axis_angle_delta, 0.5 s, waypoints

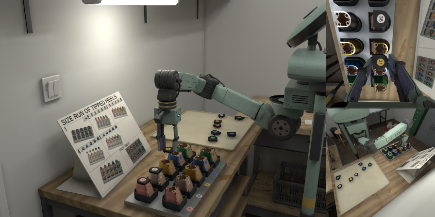R 580 347 978, 0 0 -100, 100 1 0, 40. Base. Camera 82 1337 1451, 44 -85 -29, -89 -46 -2

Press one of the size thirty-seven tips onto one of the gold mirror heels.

position: 0.1 2.0 -1.5; rotation: 0.15 -0.10 -0.98 0.2; gripper: 3.0
base: 0.0 0.0 0.0
